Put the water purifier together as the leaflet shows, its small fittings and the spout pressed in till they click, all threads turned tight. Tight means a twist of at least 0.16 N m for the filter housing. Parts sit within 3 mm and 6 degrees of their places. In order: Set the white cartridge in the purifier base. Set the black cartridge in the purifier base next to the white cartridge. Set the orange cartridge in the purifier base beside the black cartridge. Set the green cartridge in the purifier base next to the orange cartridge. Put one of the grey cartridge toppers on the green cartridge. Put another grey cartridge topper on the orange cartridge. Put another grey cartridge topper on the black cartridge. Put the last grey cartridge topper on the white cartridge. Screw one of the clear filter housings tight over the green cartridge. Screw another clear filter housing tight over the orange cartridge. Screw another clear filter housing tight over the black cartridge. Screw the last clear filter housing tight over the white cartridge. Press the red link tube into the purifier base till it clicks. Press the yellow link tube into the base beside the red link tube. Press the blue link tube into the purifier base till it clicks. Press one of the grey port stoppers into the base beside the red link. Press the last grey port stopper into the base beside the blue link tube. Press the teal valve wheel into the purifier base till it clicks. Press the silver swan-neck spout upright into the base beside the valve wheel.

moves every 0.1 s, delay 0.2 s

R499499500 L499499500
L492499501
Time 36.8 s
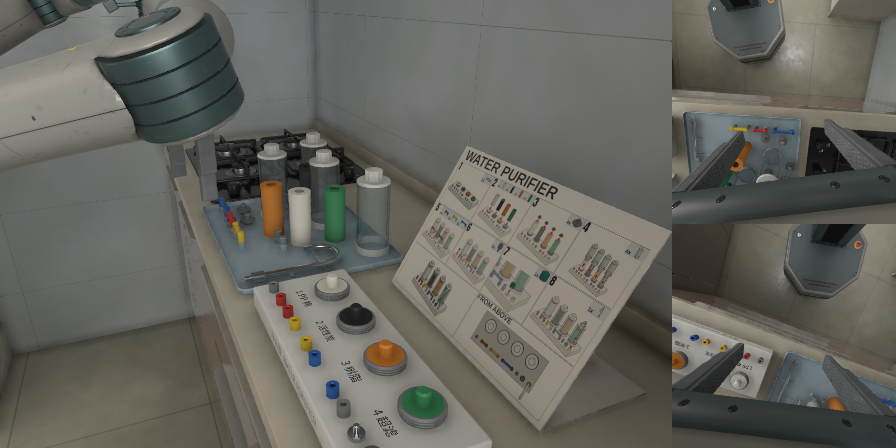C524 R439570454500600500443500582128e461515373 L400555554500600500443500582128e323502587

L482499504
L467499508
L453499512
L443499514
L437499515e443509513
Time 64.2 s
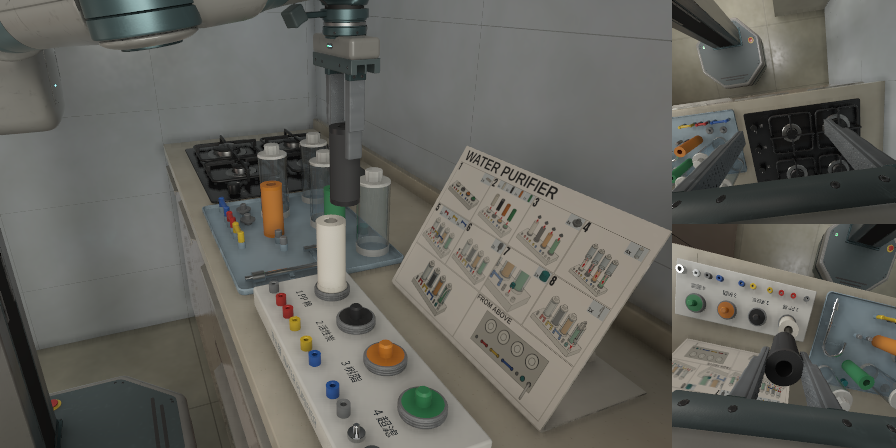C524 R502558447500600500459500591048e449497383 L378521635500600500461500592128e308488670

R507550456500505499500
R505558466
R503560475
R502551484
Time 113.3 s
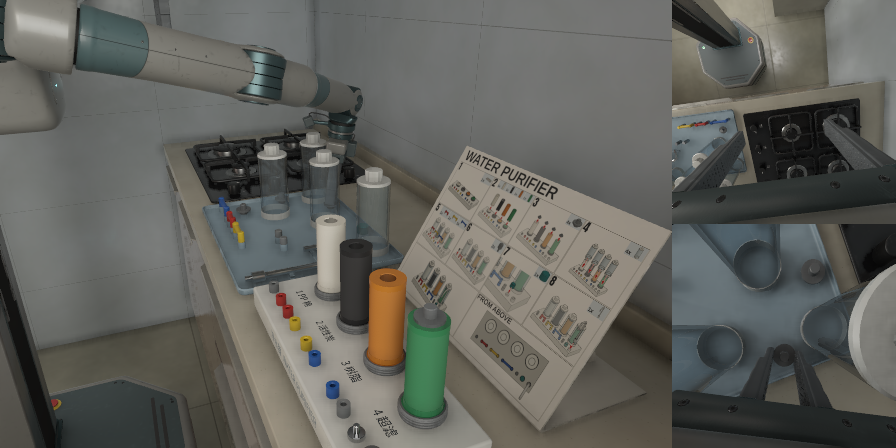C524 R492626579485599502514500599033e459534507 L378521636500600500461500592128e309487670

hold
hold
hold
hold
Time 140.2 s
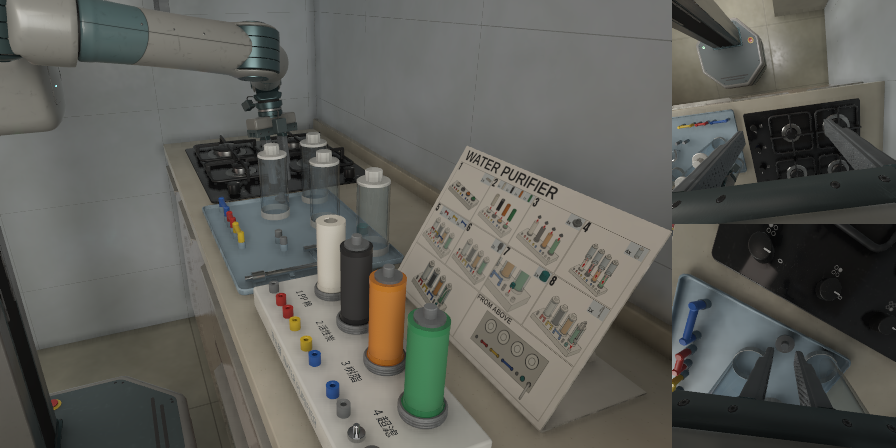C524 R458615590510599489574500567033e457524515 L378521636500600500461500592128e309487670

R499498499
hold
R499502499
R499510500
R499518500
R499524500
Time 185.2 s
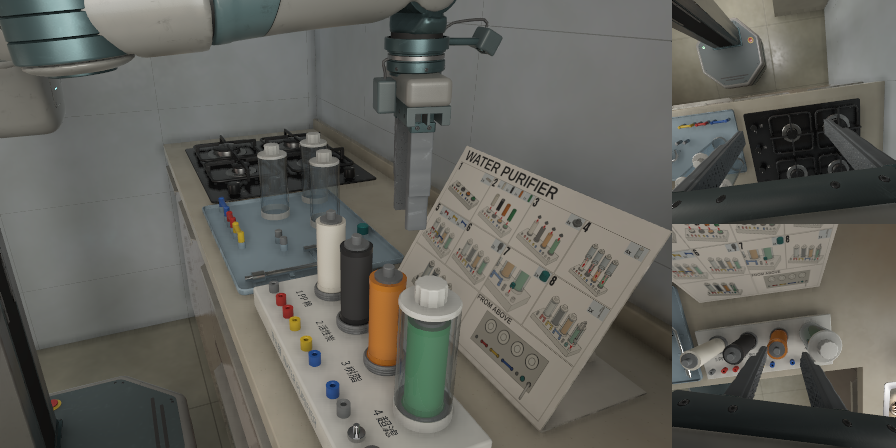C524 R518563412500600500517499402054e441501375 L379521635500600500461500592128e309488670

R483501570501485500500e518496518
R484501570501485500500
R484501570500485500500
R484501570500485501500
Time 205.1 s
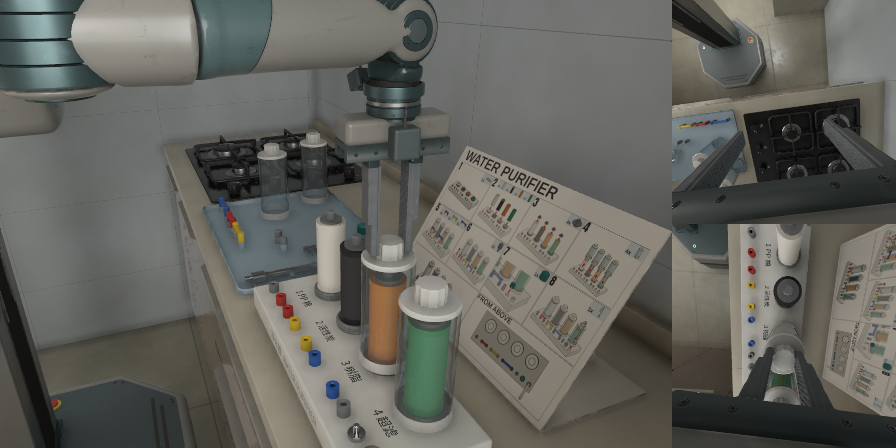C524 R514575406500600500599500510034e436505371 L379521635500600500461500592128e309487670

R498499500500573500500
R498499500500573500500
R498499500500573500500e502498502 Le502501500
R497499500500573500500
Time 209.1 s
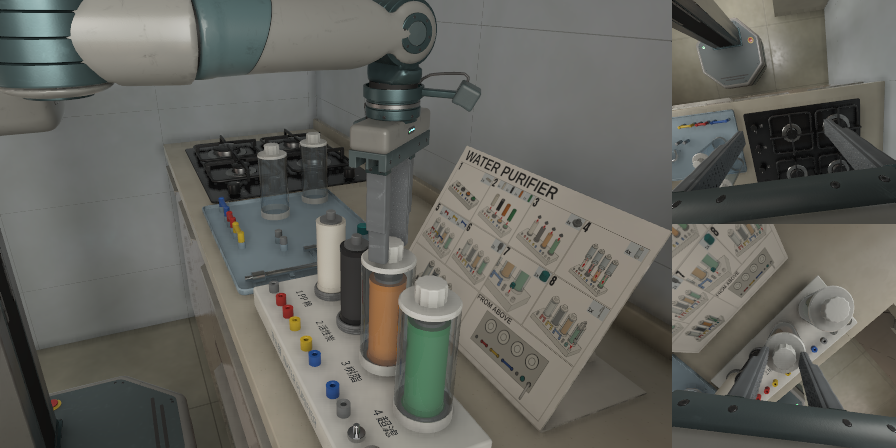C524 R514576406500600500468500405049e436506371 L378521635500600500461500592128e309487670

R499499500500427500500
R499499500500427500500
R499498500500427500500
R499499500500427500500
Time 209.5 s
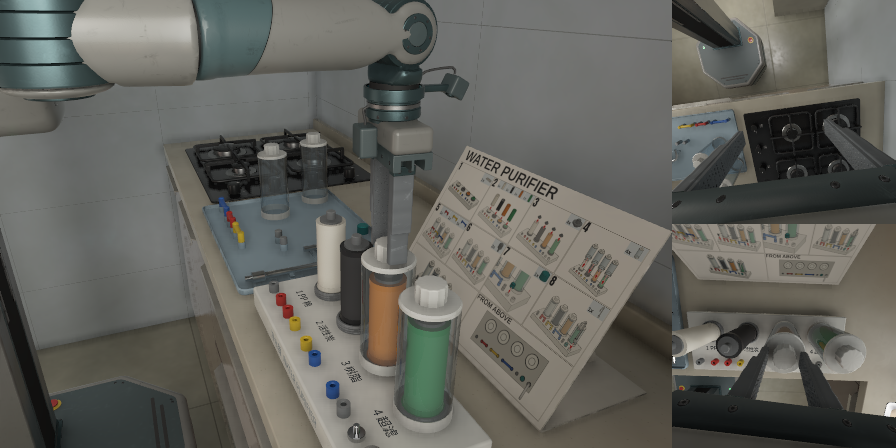C524 R514576406500600500546500411049e436505371 L378521635500600500461500592128e309488670

R499499500500427500500
R499499500500427500500e502498501 Le502500500
R499499500500427500500
R499498500500427500500
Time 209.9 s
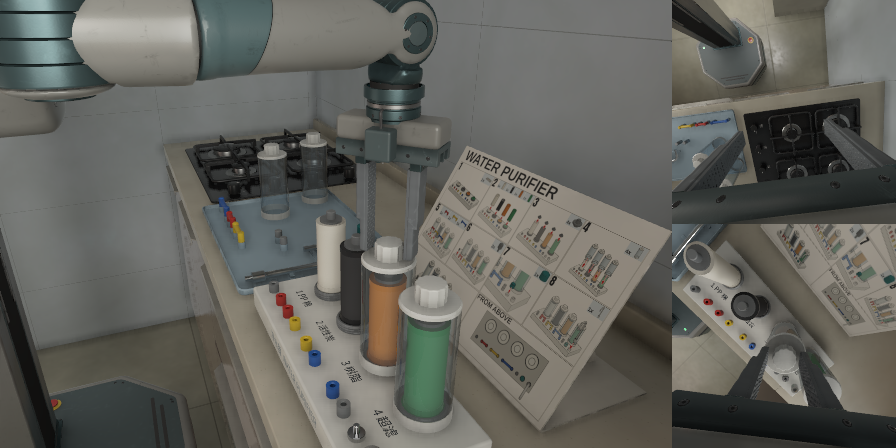C524 R514576406500600500596500471049e437506371 L378521635500600500461500592128e309488670

R498499500500427500500
R499499500500427500500
R499499500500427500500
R499499500500427500500
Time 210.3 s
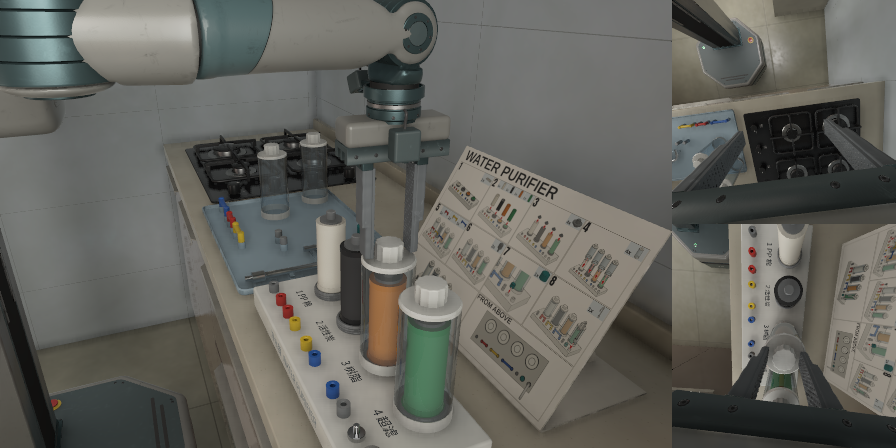C524 R514576406500600500587500549049e436506371 L378521635500600500461500592128e309488670

R499499500500427500500e502498501
R499499500500427500500
R499499500500439500500
R498499500500460500500
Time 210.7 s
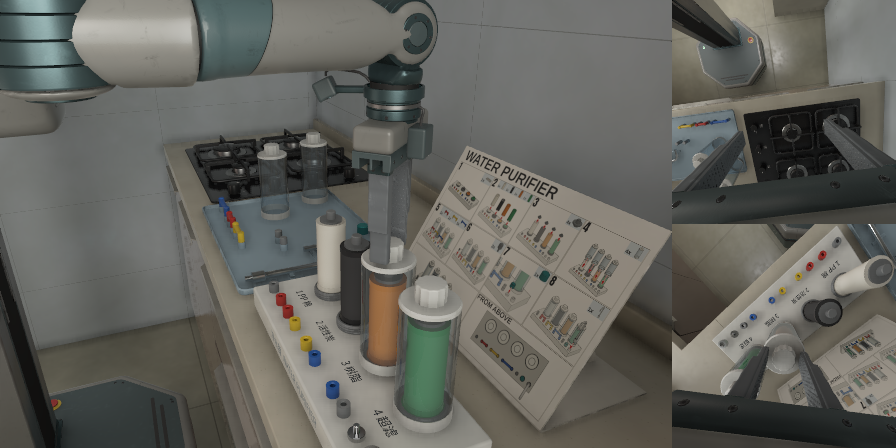C524 R514576406500600500516500599049e437505371 L379521635500600500461500592128e309487670

hold
hold
R499499500500499500460
R499499500500500500460
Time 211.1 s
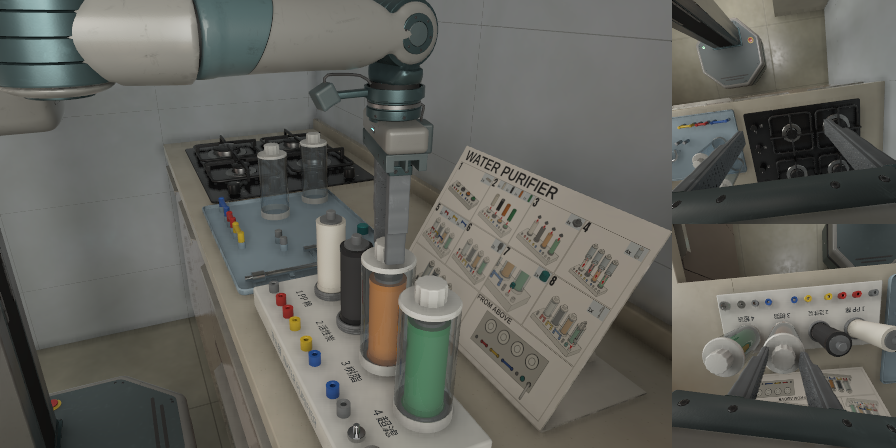C524 R514576406500600500481500598049e437505371 L378521635500600500461500592128e308487670

R499499501500500500465
hold
R499499501500512500500
R499499501500533500500
R499499501500554500500
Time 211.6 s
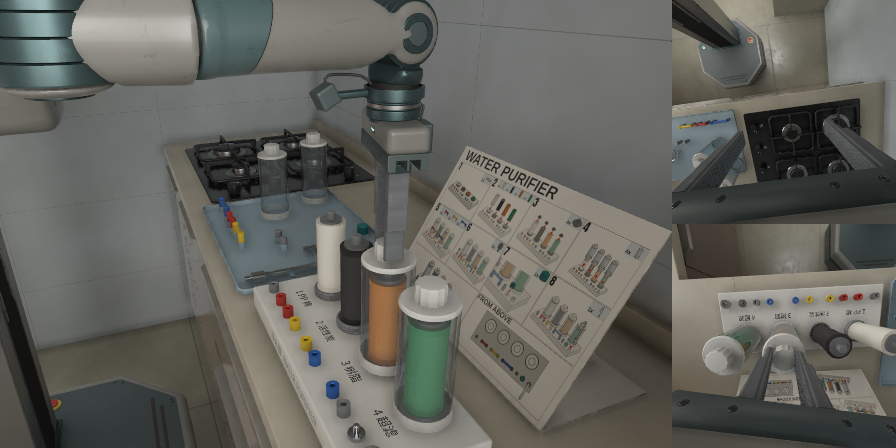C524 R514576406500600500483500599034e437505371 L378521635500600500461500592128e308487670

R499499501500566500500
R499499500500571500500e501498501 Le501501500
R499499500500572500500
R499499500500573500500
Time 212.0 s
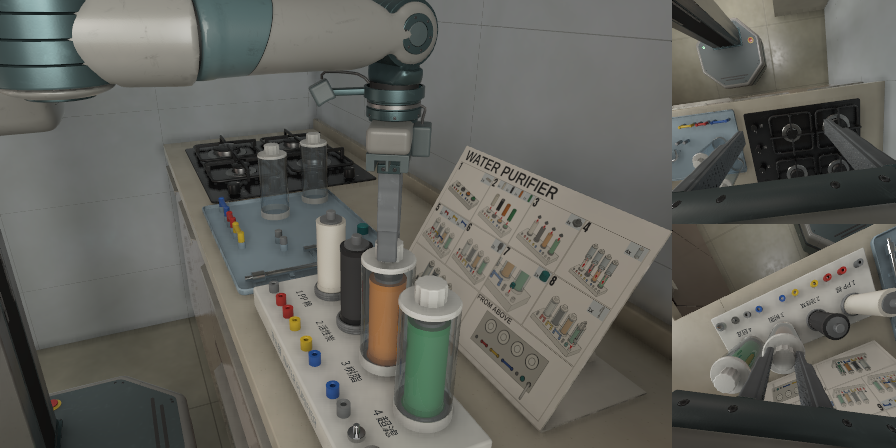C524 R514576406500600500545500589034e437506371 L379521635500600500461500592128e308487670

R499499500500573500500
R499499500500573500500
R498499500500573500500
R498499500500573500500
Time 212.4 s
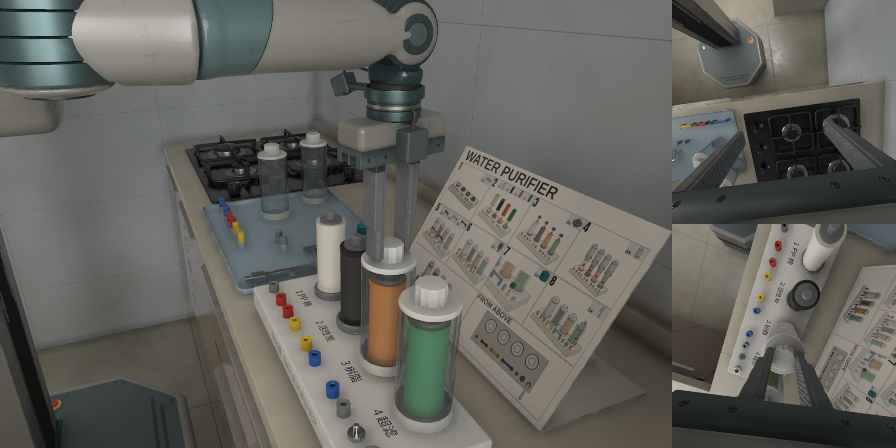C524 R514576406500600500595500530034e437506371 L378521635500600500461500592128e309487670

R498499500500573500500e501498501 Le502500500
R498499500500573500500
R498499500500573500500
R498499500500573500500
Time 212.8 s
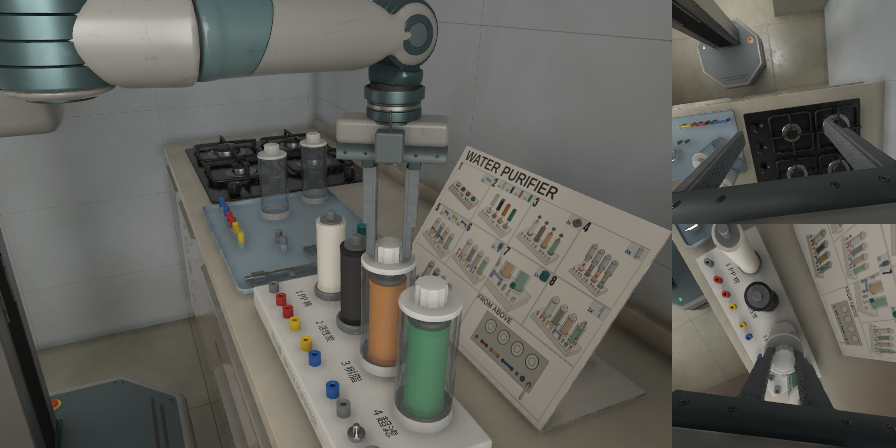C524 R514576406500600500592500462034e436506371 L379521635500600500461500592128e308487670

R498499500500573500500
R498499500500573500500
R497499500500573500500e502498501 Le503500500
R497499501500573500500
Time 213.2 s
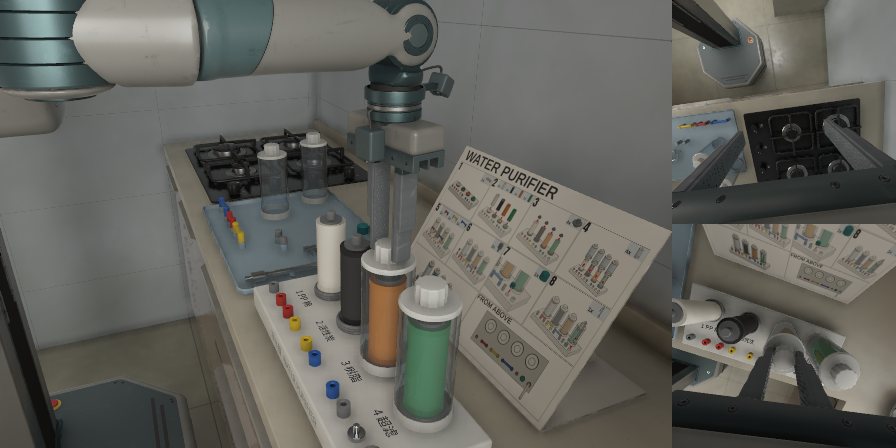C524 R515576406500600500537500407034e437506371 L379521635500600500461500592128e309488670

R497499501500573500500
R497499501500573500500
R497499501500573500500
R497499501500573500500
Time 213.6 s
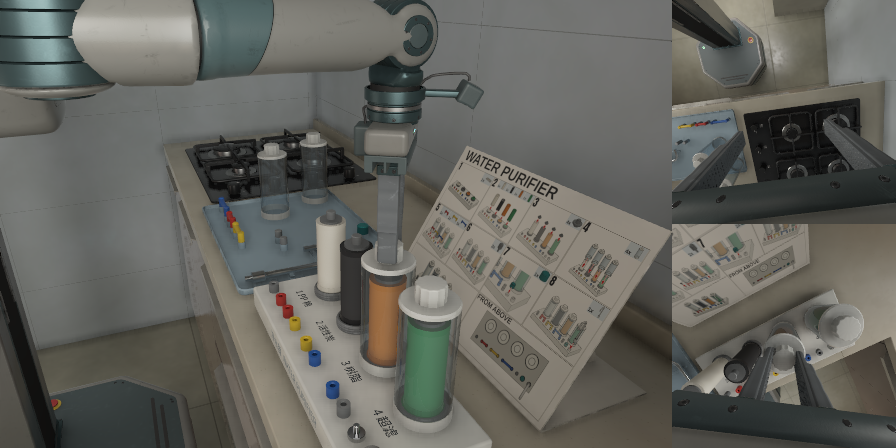C524 R515576406500600500459500409034e437505371 L379521635500600500461500592128e309488670

R497499501500573500500
R498499501500573500500e502498501 Le503500500
R498499501500573500500
R498499501500573500500
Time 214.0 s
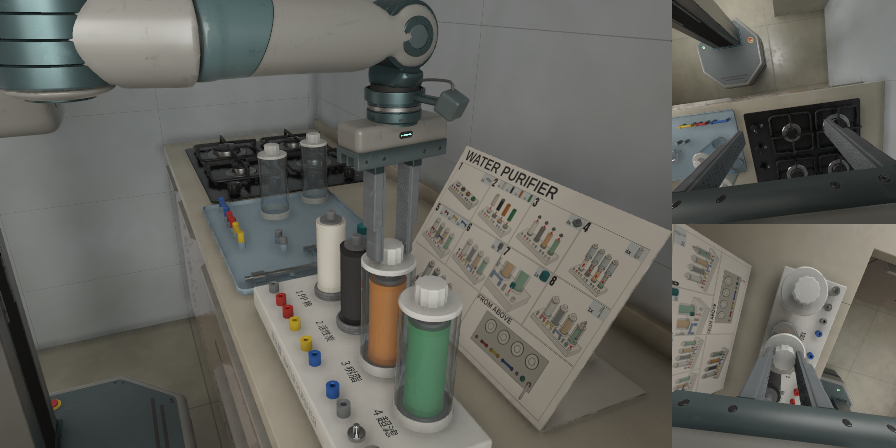C524 R514577406500600500406500466034e437506371 L379521635500600500461500592128e309488670

R498499501500573500500
R498499501500561500500
R498499501500539500500
R498499501500519500500
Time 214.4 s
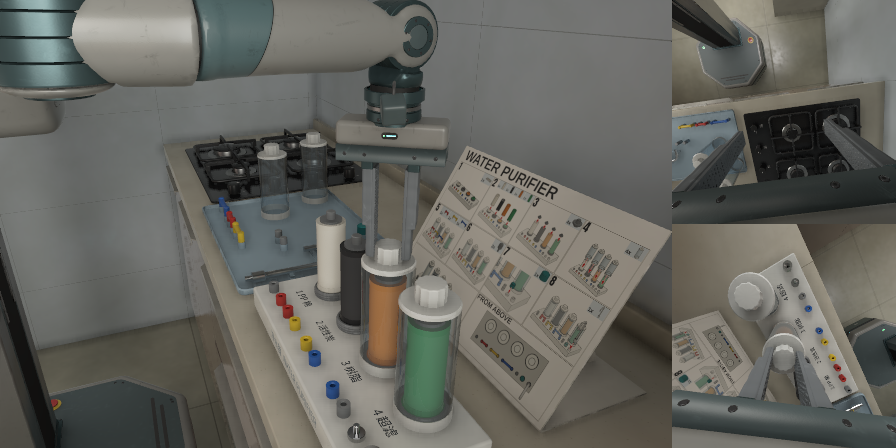C524 R514577406500600500410500544034e437506371 L378521635500600500461500592128e309488670

hold
hold
hold
R499499501500500500515
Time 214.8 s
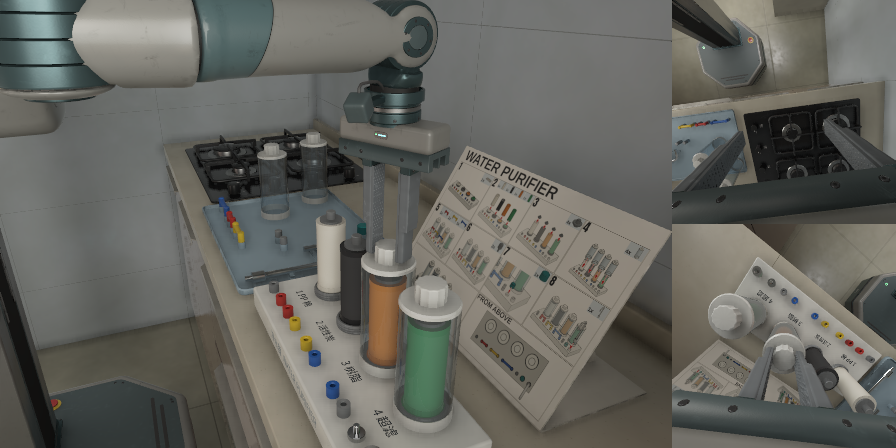C524 R514577406500600500424500565034e437506371 L379521635500600500461500592128e309488670

hold
hold
hold
R498499500500496500500
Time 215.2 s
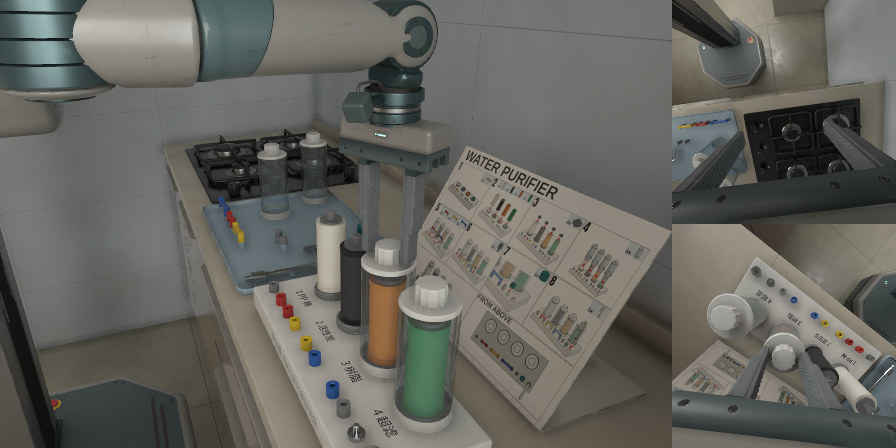C524 R514577406500600500424500565049e437506371 L378521635500600500461500592128e309488670

R498499500500478500500
R498499500500456500500
R499499500500439499500e501498501
R499499500500431499500
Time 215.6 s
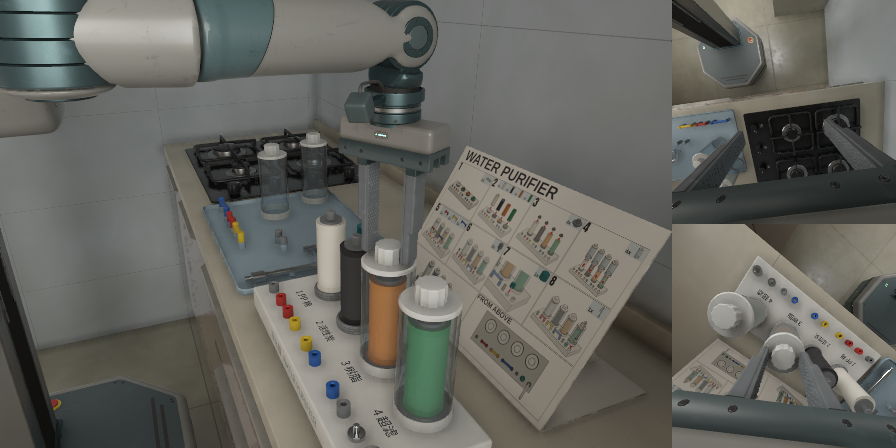C524 R514577406500600500417500556049e437506371 L378521635500600500461500592128e309488670

R499498500500429500500
R499499500500428500500
R499499500500428500500
R499499500500428500500
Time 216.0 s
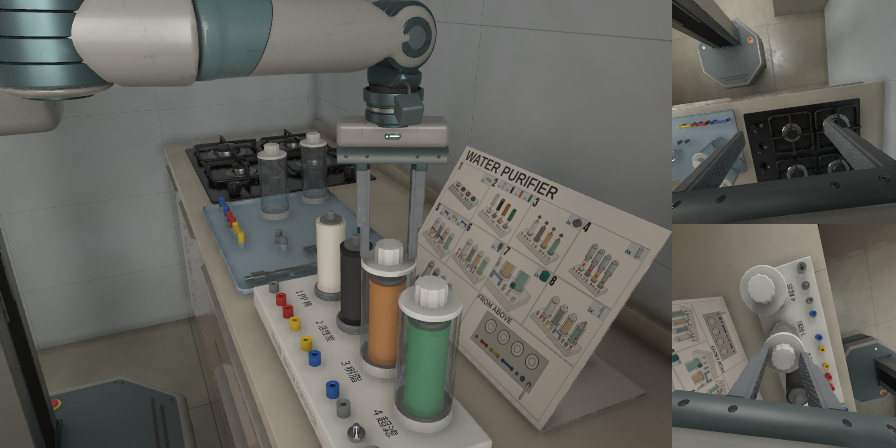C524 R514577406500600500401500486049e437506371 L378521635500600500461500592128e309487670

R499499500500428500500
R499498500500427500500e502498501 Le501501500
R499498500500427500500
R499498500500427500500
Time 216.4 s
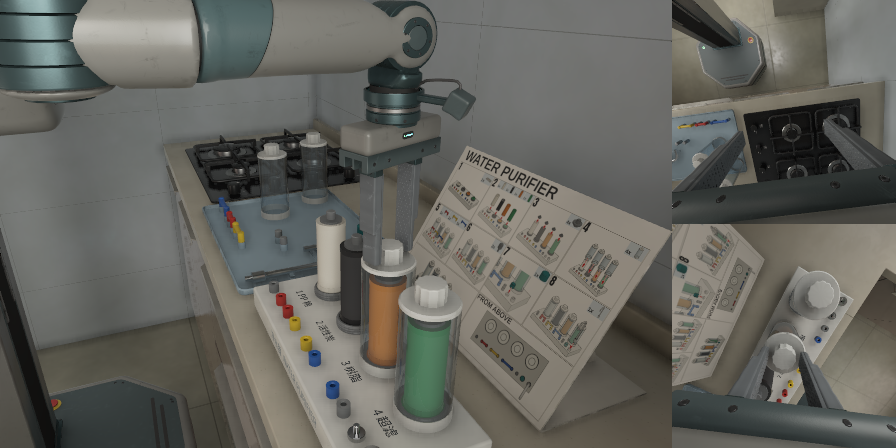C524 R514577406500600500449500414049e437506371 L378521635500600500461500592128e309487670

R499498500500428500500
R499499500500428500500
R499500500500428500500
R498499500500428500500e501498501 Le502500500
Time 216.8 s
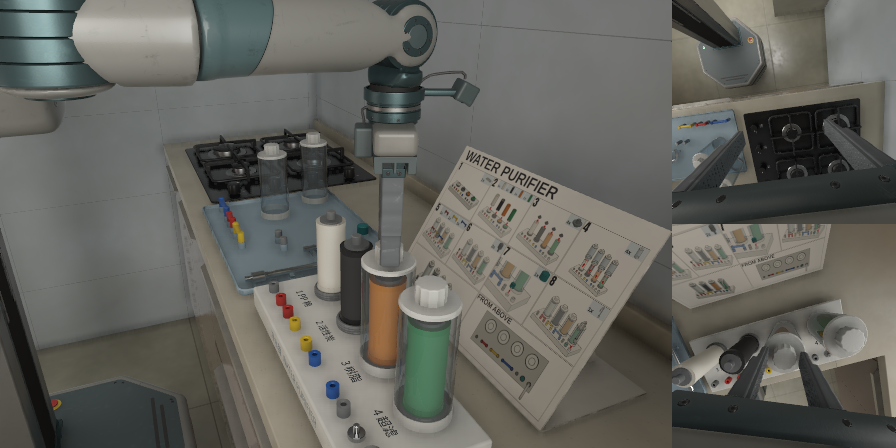C524 R514577406500600500516500401049e437506371 L378521635500600500461500592128e309488670

R499499500500427500500
R499498500500427500500
R499499500500427500500
R499499500500428500500
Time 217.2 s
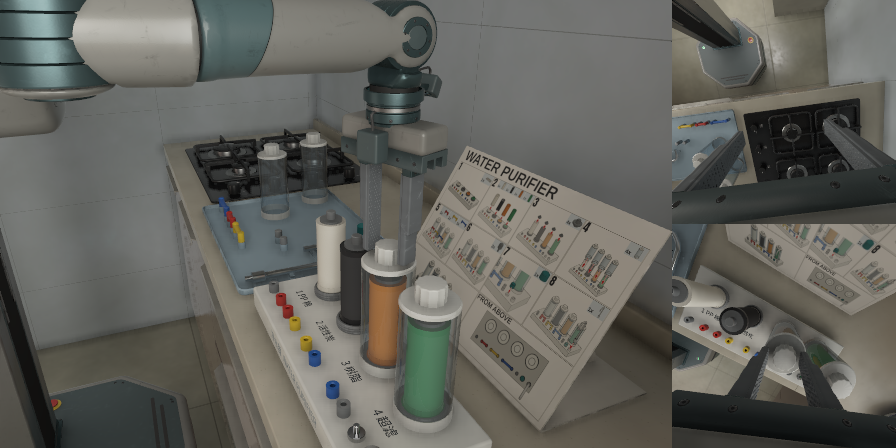C524 R514577406500600500587500451049e437506371 L378521635500600500461500592128e309488670

R499499500500428500500
R498499500500428500500
R498499500500428500500e502498501
R499499500500431500500
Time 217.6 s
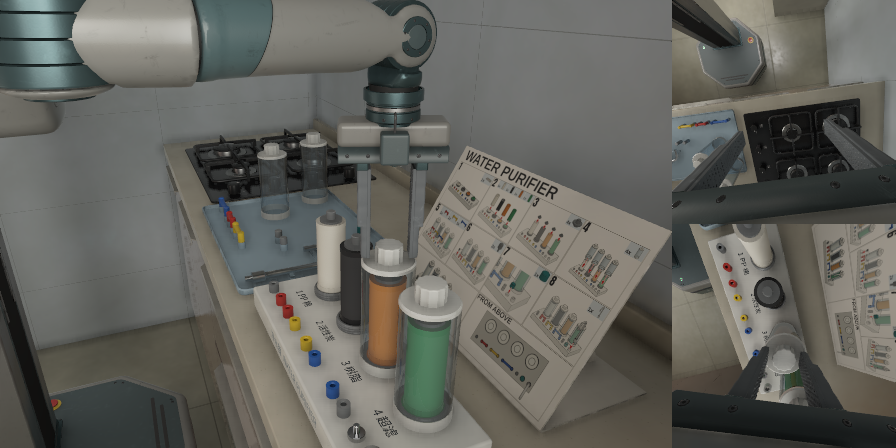C524 R514577406500600500596500528049e436506371 L378521635500600500461500592128e309488670

R499498500500449500500
R499499500
hold
R499499500500496500460
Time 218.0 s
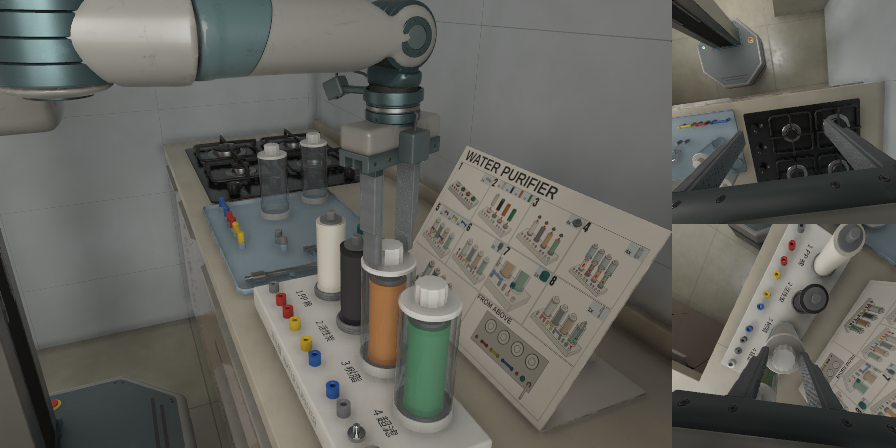C524 R514577406500600500563500578049e436505371 L378521635500600500461500592128e308487670

R499499500500499500460
R499499500500500500460
hold
R499499500500504500500
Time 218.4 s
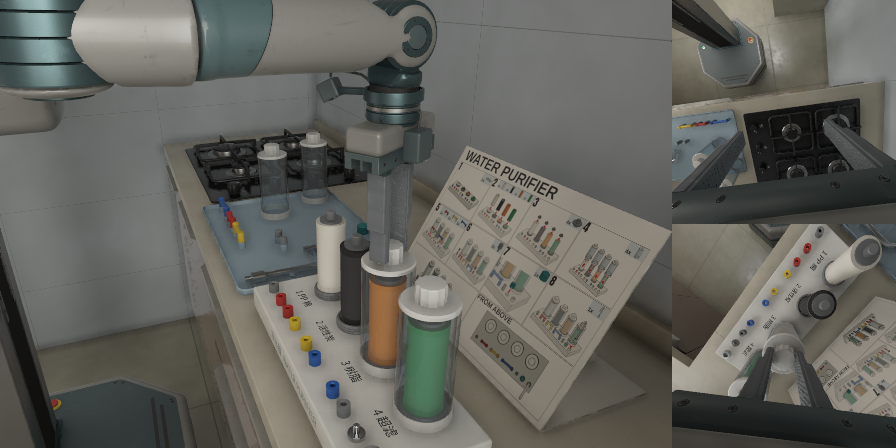C524 R514577406500600500560500580034e436506371 L378521635500600500461500592128e308487670

R499499500500521500500
R499499500500541500500
R498499500500558500500
R498499500500565500500
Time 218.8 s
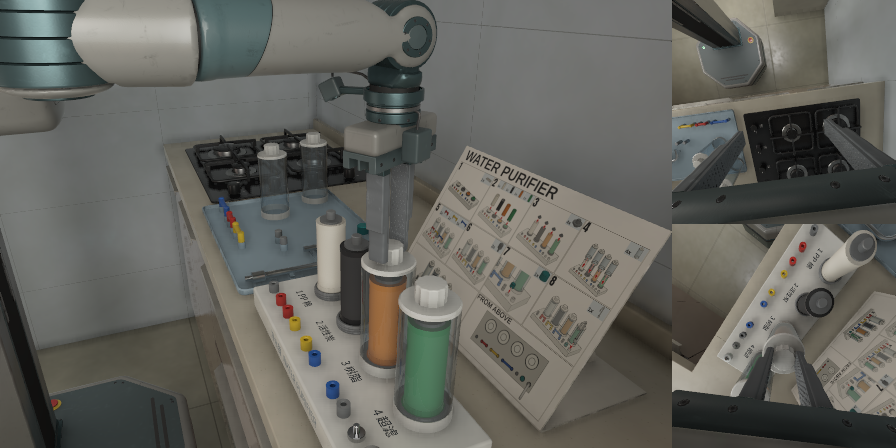C524 R514577406500600500578500562034e437506371 L378521635500600500461500592128e308487670

R498499500500568500500
R498499500500568500500e502498502 Le501501500
R498499500500569500500
R498499500500569500500
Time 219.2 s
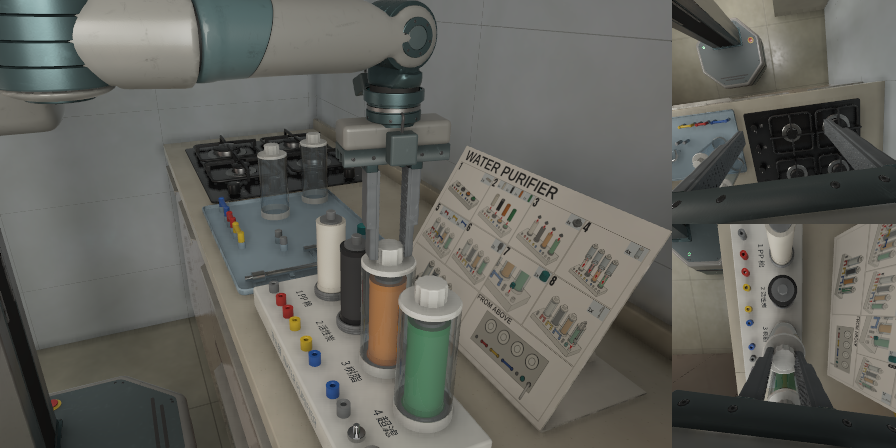C524 R514577406500600500600500503034e436506371 L379521635500600500461500592128e308487670

R498499500500569500500
R498499500500569500500
R498499500500569500500
R498499500500566500500
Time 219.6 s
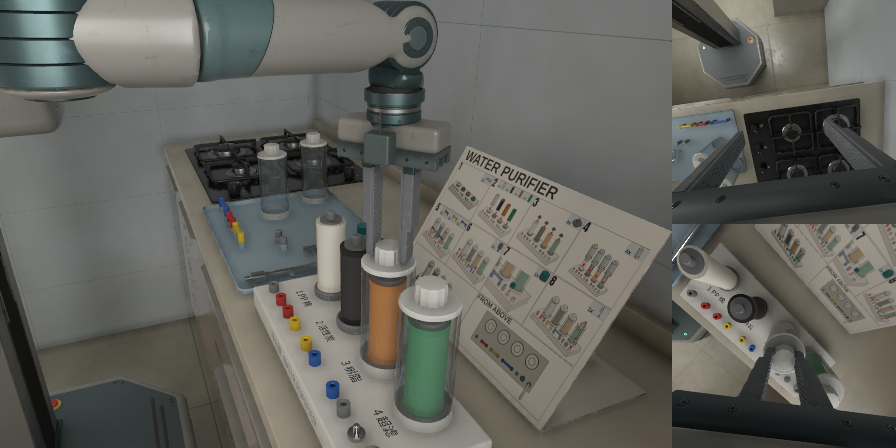C524 R514577406500600500575500433034e437506371 L379521635500600500461500592128e308487670

R498499500500548500500
R498499500500528500500
hold
hold
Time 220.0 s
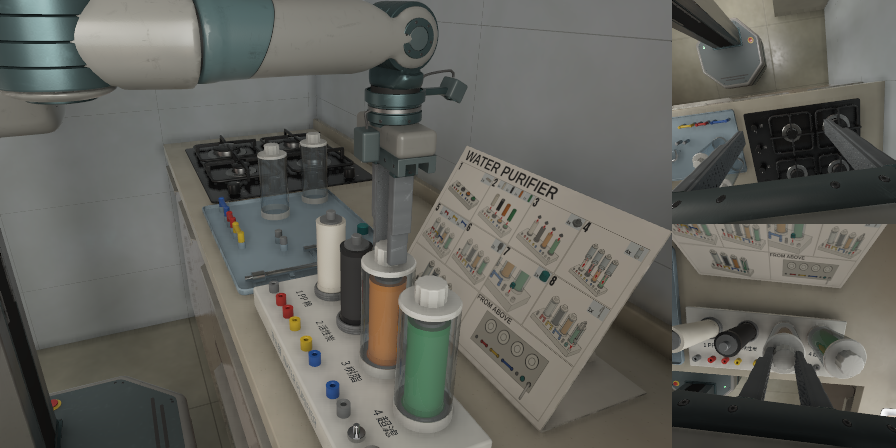C524 R514577406500600500527500404034e437506371 L379521635500600500461500592128e308487670

hold
hold
R498499501500504500515
hold
hold
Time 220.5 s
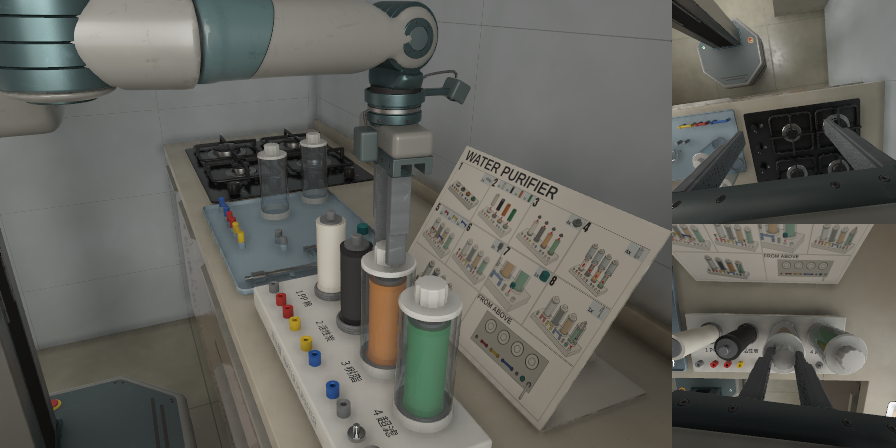C524 R514577406500600500526500403035e437506371 L379521635500600500461500592128e308487670

hold
hold
hold
hold
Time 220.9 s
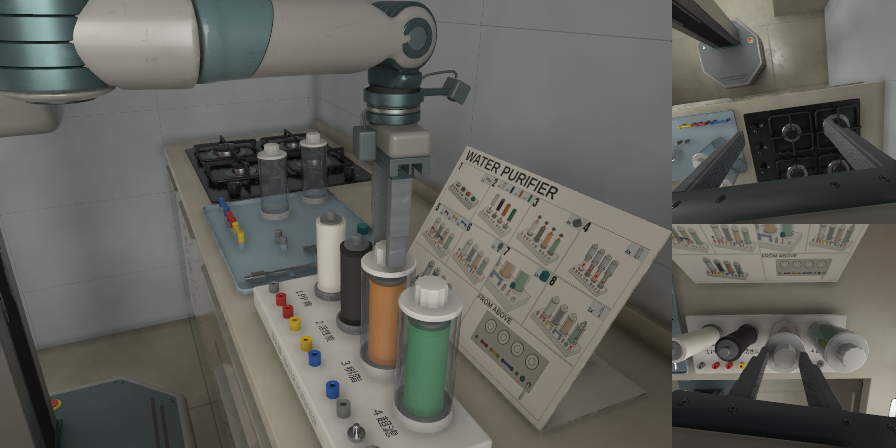C524 R514577407500600500522500403049e437506371 L379521635500600500461500592128e309487670

hold
R498499501
hold
R498499501
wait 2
R498487501e501494501 Le502500500
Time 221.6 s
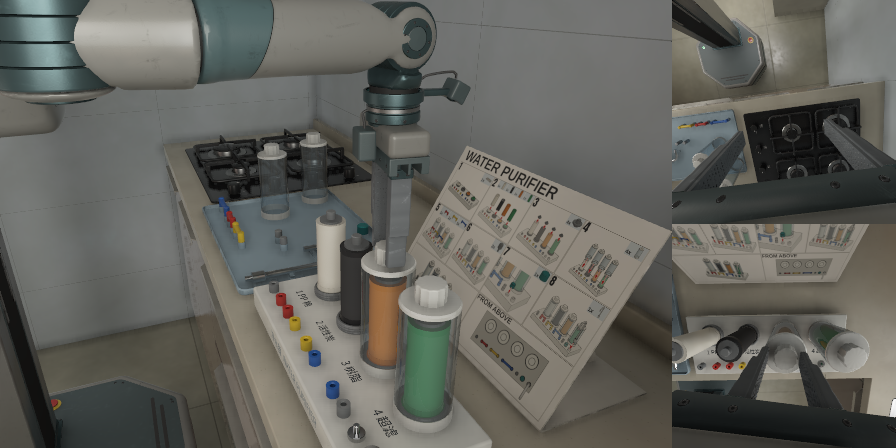C524 R514577407500600500522500403049e437506371 L378521635500600500461500592128e309487670

R498475502500499500500
R496463507500496500500
R494459514500492500505
R489465528500489500500
R484475541500487500500
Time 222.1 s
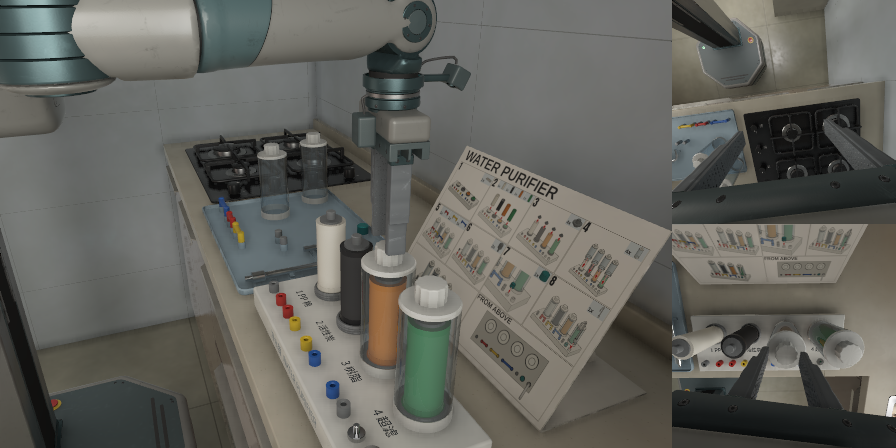C524 R514570408500600500524500403051e437504371 L378521635500600500461500592128e309488670

R479486555500486500500
R476494563500485500500
R474499568500484500500e518496516
R473501570500484500500e521494520
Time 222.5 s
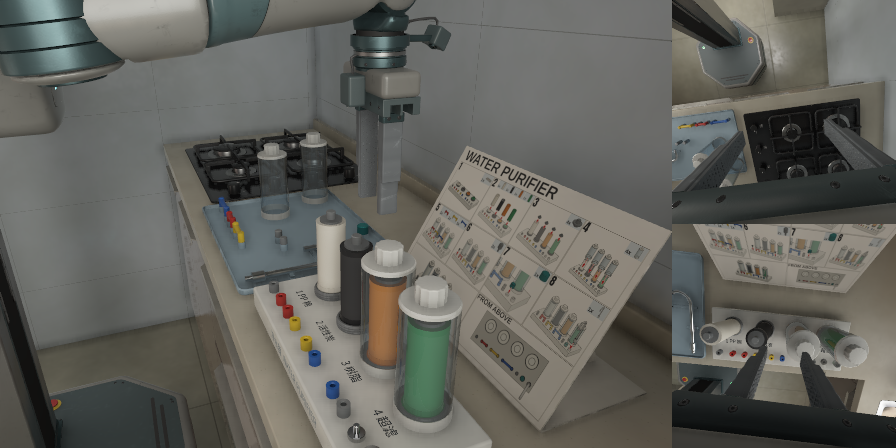C524 R509562421500600500538500407054e439502373 L378521635500600500461500592128e309488670

R473501571501483500500
R473501570501484500500
R473500570501484501500
R473501570500484501500
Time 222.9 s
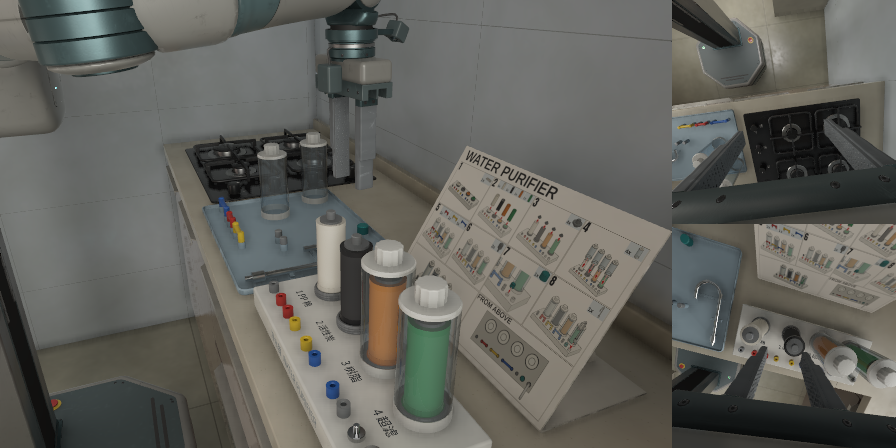C524 R500563446501600500556499417054e446501380 L378521635500600500461500592128e309488670

R473501570500483501500
R473501570501483500500e531495541
R473501570501484500500e531494545
R473501569501484500500
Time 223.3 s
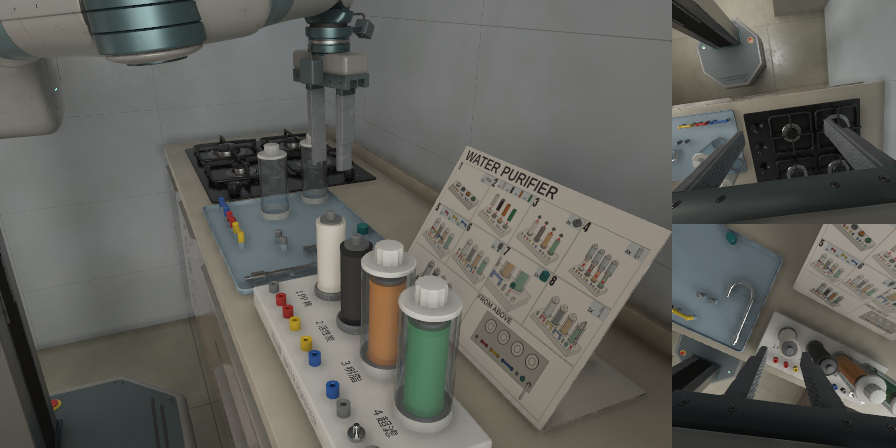C524 R492563468501600499570499428054e456500391 L378521635500600500461500592128e309488670

R473501570501484500500
R473501570501483500500
R473501570500483500500
R474501569500484500500e525497563
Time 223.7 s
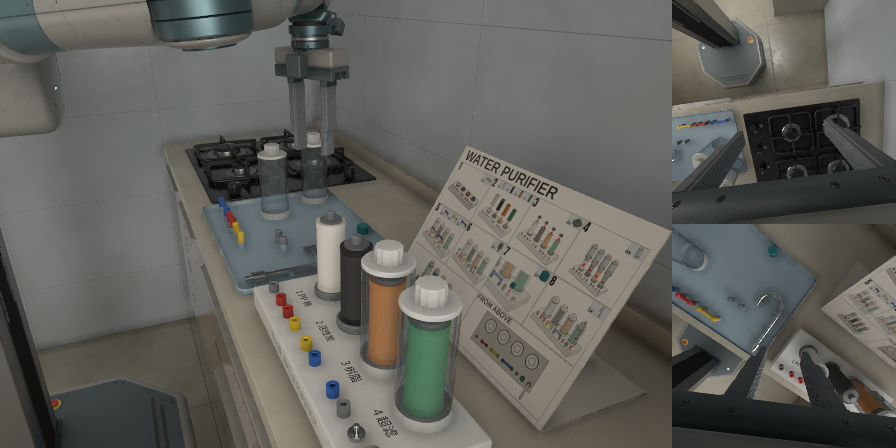C524 R485564488501600500580499440054e466498407 L378521636500600500461500592128e309488670

R474501569500484500500e522495566
R474501569501484501500
R473501570501483501500
R473501569501483500500
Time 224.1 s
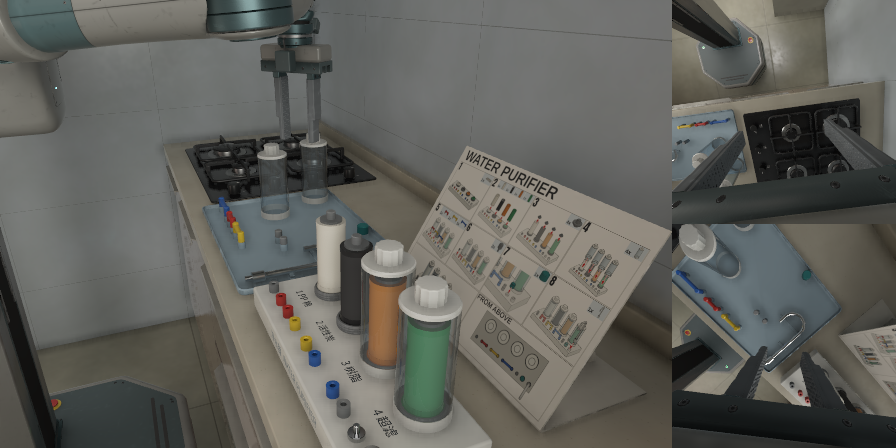C524 R476564513501600499591499458054e473497428 L378521636500600500461500592128e309488670

R473501569501484500500
R473501569501484500500
R473501569501484500500
R474501569501484500500e496499574
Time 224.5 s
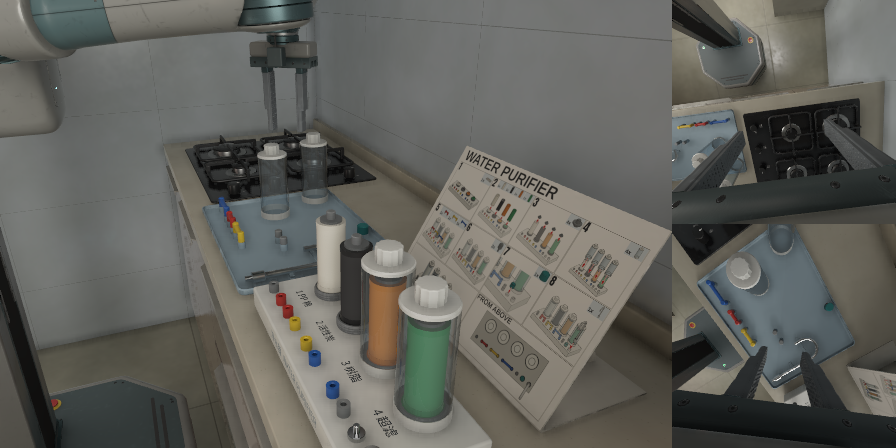C524 R469565533500600500596500473054e476497451 L378521636500600500461500592128e308488670

R475503567501484500500
R476506563501485500500
R480516551501486500500
R484525538501488499500
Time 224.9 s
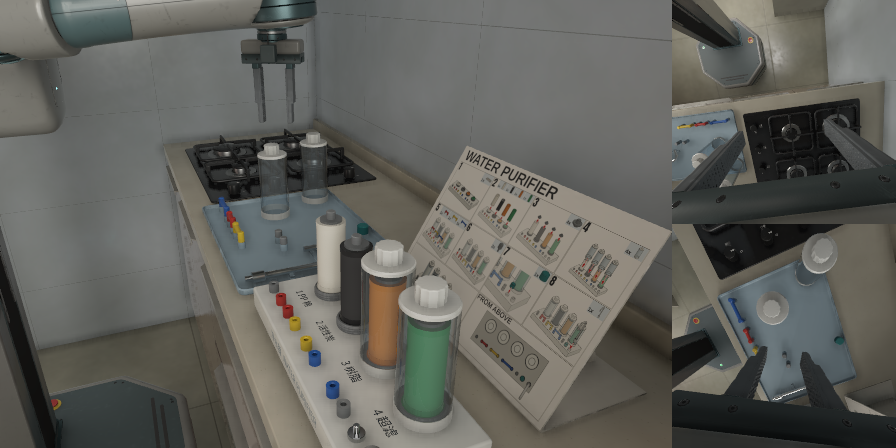C524 R461566555500600500599500490054e475497474 L378521636500600500461500592128e309488670

R491530522501491499500
R495529511
R498520504
hold
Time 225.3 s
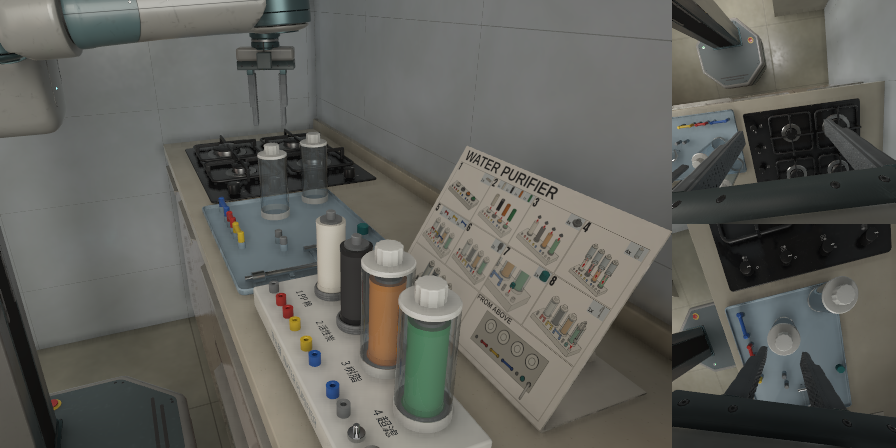C524 R456573567500600500600500503054e473503484 L378521636500600500461500592128e309488670

hold
hold
R499500498
hold
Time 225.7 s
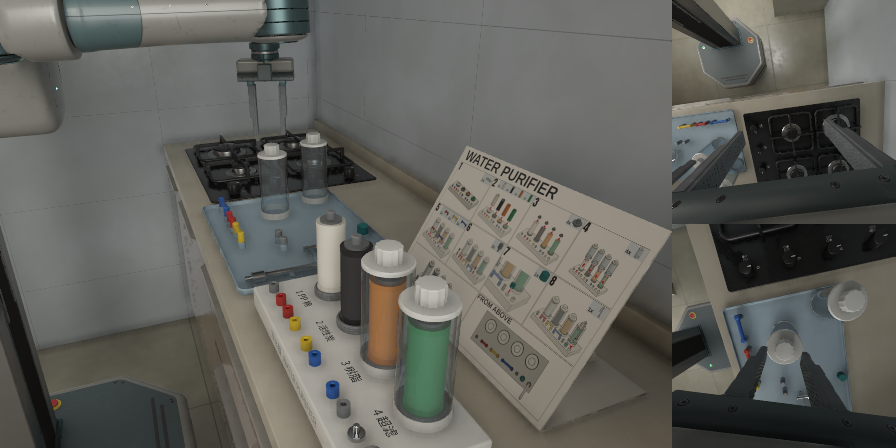C524 R456577568500600500600500504054e473504485 L378521636500600500461500592128e309488670

R500504498
R501510498500500501500
R501518498
R501523498
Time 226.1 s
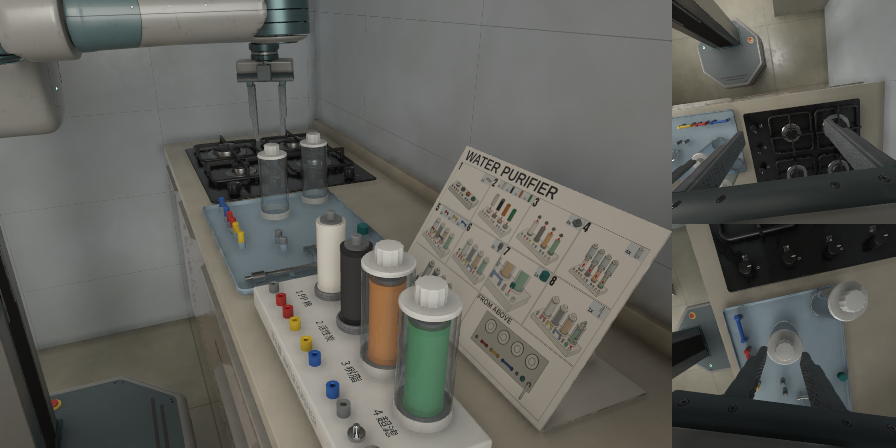C524 R456579568500600500600500504054e473505484 L378521636500600500461500592128e309488670

R500524498
R499520498
R499513499
hold
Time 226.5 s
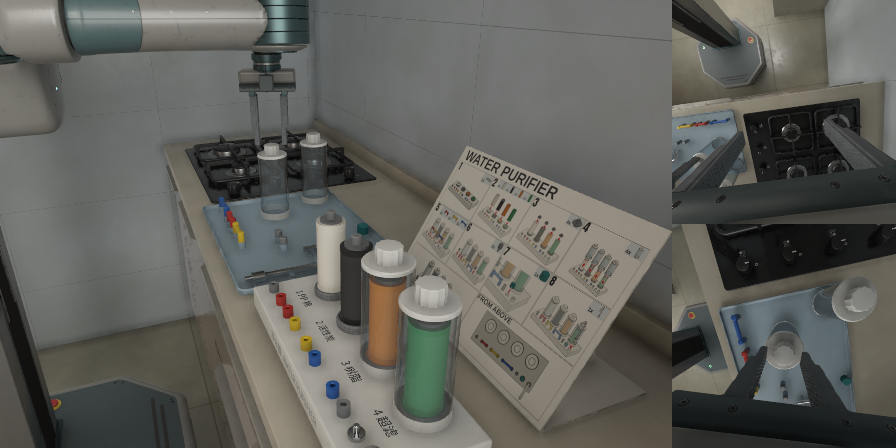C524 R456585568499600500600501504054e473510484 L378521636500600500461500592128e309488670

hold
hold
R500500498500500500460
R500500498500500500460
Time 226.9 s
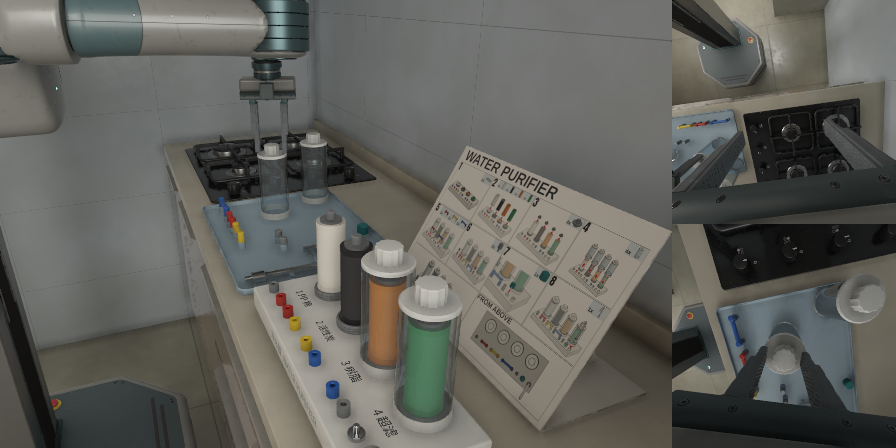C524 R456588568500600500600500504054e473511485 L378521636500600500461500592128e309488670

R500499498500500500461
hold
hold
R499499499
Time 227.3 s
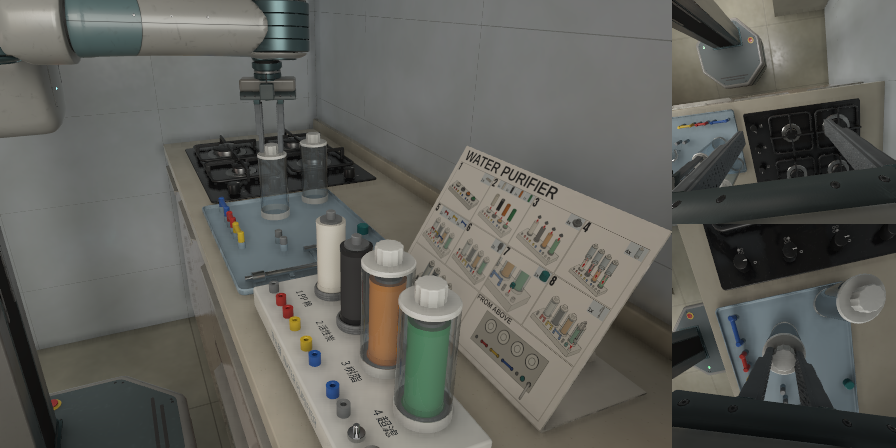C524 R456588568499600500600501504034e473511484 L378521636500600500461500592128e309488670

hold
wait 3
R500500497
hold
hold
